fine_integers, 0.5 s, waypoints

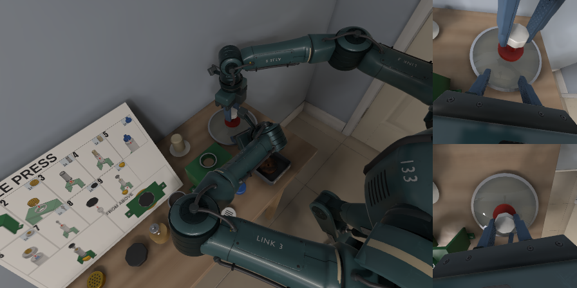R 570 7 850, 0 0 -100, 16 -99 0, 37. L 506 29 807, 65 -21 -73, -30 -95 1, 60. Base. Camera 200 394 1446, 44 -36 -82, -71 -70 -8
57048,738,84989,31304,2473,-1,3685,50616,2851,80653,27805,-4137,10992,5966,0,0,0

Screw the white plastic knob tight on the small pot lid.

57150,739,84892,27950,-14322,-11,30,50622,2858,79809,27995,-4226,10801,6004,-12,0,0
